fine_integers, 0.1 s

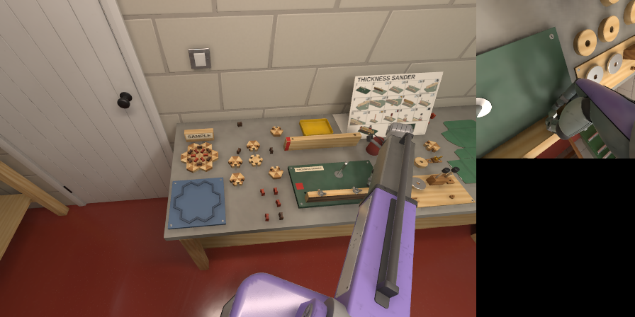R 644 -167 46, -74 33 -59, 29 -64 -72, 3, tips 15 32 122, 16 64 122, 6 37 87, -9 31 79, -18 32 70. Base. Camera 27 195 831, 57 20 -80, 33 -94 0
64432,-16703,4573,-22232,-7705,8775,337,1526,3164,12215,1554,6351,12241,645,3651,8675,-886,3127,7856,-1818,3203,7008,0,0,0

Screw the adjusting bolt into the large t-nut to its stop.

64435,-16703,4598,-23054,-7656,8827,0,1526,3363,12215,1554,6151,12241,545,3651,8675,-886,3127,7756,-1818,3203,7108,-15,-1,-2
